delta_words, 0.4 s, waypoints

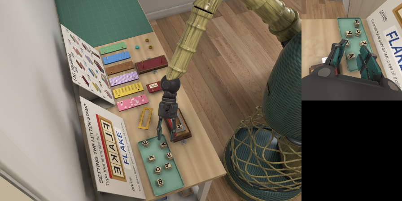R 4 1107 598, -11 72 -68, -99 -1 15, 42. Camera 1203, -5 81 58, 100 6 0

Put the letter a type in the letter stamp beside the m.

R left 9 down 17 near 8 tipaway 1 ccw 27 tipright 1
